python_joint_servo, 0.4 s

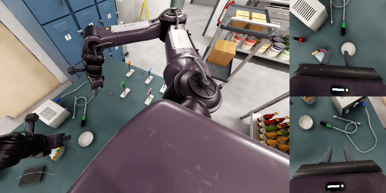R joints 101 63 -103 108 -64 6 70, 512 -221 147, 22 29 -93, 91 -41 8, 38. L joints 89 36 -94 113 -68 -14 113, 463 32 117, 25 -26 -93, -78 -62 -4, 42. Torso joints 612. Base. Camera 92 -62 611, 29 -48 -83, -86 -51 0
right.servo_j([1.761, 1.095, -1.804, 1.884, -1.109, 0.112, 1.224])
right.gripper.move(0.038)
left.servo_j([1.549, 0.624, -1.640, 1.979, -1.179, -0.241, 1.969])
left.gripper.move(0.042)
torso.move(0.612)
base.move(0.000, 0.000, 0.000)

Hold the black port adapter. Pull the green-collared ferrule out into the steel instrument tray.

right.servo_j([1.730, 0.941, -1.831, 1.724, -1.099, 0.245, 0.927])
left.servo_j([1.484, 0.409, -1.676, 1.767, -1.099, -0.292, 2.021])
